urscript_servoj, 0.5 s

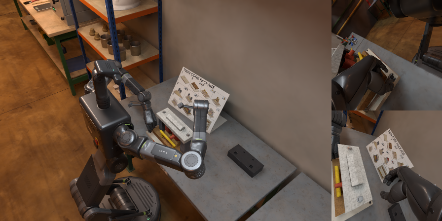R joints 109 66 -92 114 101 -63 4, 431 -219 1134, 0 1 -100, 71 71 1, 24, tips 15 27 125, 24 66 125, 6 66 125, -10 40 66, -21 39 59. L joints 79 47 -104 124 93 -41 -45, 276 59 896, 7 -7 -100, 36 93 -4, 21, tips 15 -21 124, 15 -71 125, 6 -44 74, -10 -40 66, -21 -39 60. Torso joints 340. Base. Camera -289 -977 2185, 40 60 -69, 83 -56 0
servoj([1.9106, 1.1548, -1.6061, 1.9877, 1.7600, -1.1042, 0.0710]) # right
rq_move(192) # right
set_thumb([0.015, 0.027, 0.125]) # right
set_index([0.024, 0.066, 0.125]) # right
set_middle([0.006, 0.066, 0.125]) # right
set_ring([-0.010, 0.040, 0.066]) # right
set_little([-0.021, 0.039, 0.059]) # right
servoj([1.3764, 0.8211, -1.8171, 2.1598, 1.6309, -0.7232, -0.7889]) # left
rq_move(198) # left
set_thumb([0.015, -0.021, 0.124]) # left
set_index([0.015, -0.071, 0.125]) # left
set_middle([0.006, -0.044, 0.074]) # left
set_ring([-0.010, -0.040, 0.066]) # left
set_little([-0.021, -0.039, 0.060]) # left
set_torso([0.340])
set_base([0.000, 0.000, 0.0000])

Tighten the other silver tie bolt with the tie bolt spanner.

rq_move(193) # right
set_middle([0.007, 0.065, 0.125]) # right
servoj([1.3407, 0.8288, -1.8152, 2.1384, 1.6509, -0.6980, -0.8438]) # left
rq_move(199) # left
set_index([0.015, -0.072, 0.125]) # left
set_base([0.000, 0.000, 0.0001])
